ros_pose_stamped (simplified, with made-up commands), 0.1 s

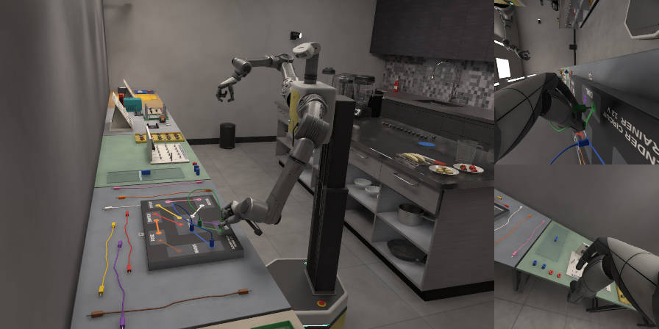R 465 -367 406, 0 7 -100, 100 7 0, 14, tips 16 29 122, 18 72 124, 7 47 80, -11 43 72. L 491 535 71, 73 -26 -63, 26 96 -9, 0, tips 18 -40 121, 19 -63 123, 7 -48 68, -11 -46 60. Base. Camera 510 1853 759, -8 -94 -32, -100 7 4
right_pose: {position: {x: 0.4653, y: -0.3669, z: 0.4065}, orientation: {x: -0.681, y: -0.732, z: -0.024, w: 0.024}}
right_gripper: {position: 0.0140}
right_thumb: {thumb_x: 0.0162, thumb_y: 0.0292, thumb_z: 0.1221}
right_index: {index_x: 0.0179, index_y: 0.0719, index_z: 0.1237}
right_middle: {middle_x: 0.0069, middle_y: 0.0467, middle_z: 0.0805}
right_ring: {ring_x: -0.0109, ring_y: 0.0434, ring_z: 0.0717}
left_pose: {position: {x: 0.4914, y: 0.5349, z: 0.0712}, orientation: {x: 0.099, y: 0.898, z: -0.097, w: 0.418}}
left_gripper: {position: 0.0000}
left_thumb: {thumb_x: 0.0181, thumb_y: -0.0405, thumb_z: 0.1212}
left_index: {index_x: 0.0188, index_y: -0.0628, index_z: 0.1232}
left_middle: {middle_x: 0.0071, middle_y: -0.0484, middle_z: 0.0675}
left_ring: {ring_x: -0.0108, ring_y: -0.0463, ring_z: 0.0597}
base: {forward: 0.0000, left: 0.0000, turn_left: 0.000}

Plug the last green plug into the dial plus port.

right_pose: {position: {x: 0.4652, y: -0.3668, z: 0.4065}, orientation: {x: -0.681, y: -0.732, z: -0.024, w: 0.024}}
right_gripper: {position: 0.0141}
right_thumb: {thumb_x: 0.0160, thumb_y: 0.0290, thumb_z: 0.1222}
right_index: {index_x: 0.0177, index_y: 0.0719, index_z: 0.1237}
right_middle: {middle_x: 0.0069, middle_y: 0.0468, middle_z: 0.0808}
right_ring: {ring_x: -0.0109, ring_y: 0.0438, ring_z: 0.0715}
left_pose: {position: {x: 0.4917, y: 0.5344, z: 0.0666}, orientation: {x: 0.098, y: 0.898, z: -0.097, w: 0.419}}
left_thumb: {thumb_x: 0.0220, thumb_y: -0.0720, thumb_z: 0.1043}
left_index: {index_x: 0.0262, index_y: -0.0318, index_z: 0.1012}
left_middle: {middle_x: 0.0071, middle_y: -0.0484, middle_z: 0.0679}
left_ring: {ring_x: -0.0108, ring_y: -0.0461, ring_z: 0.0601}
base: {forward: 0.0001, left: -0.0001, turn_left: 0.000}
